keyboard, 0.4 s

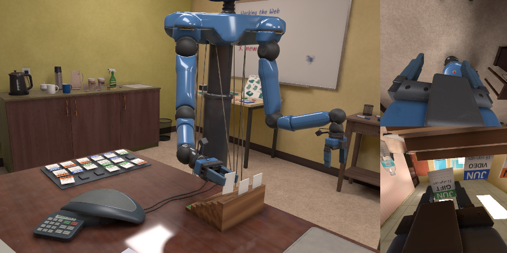R 143 425 941, 65 10 -75, 75 11 66, 53. L 709 511 1363, 8 99 -7, -89 4 -46, 94. Base. Camera 598, 1 25 97, 100 -3 0

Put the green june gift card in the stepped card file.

R> d2 f6 s2 x5
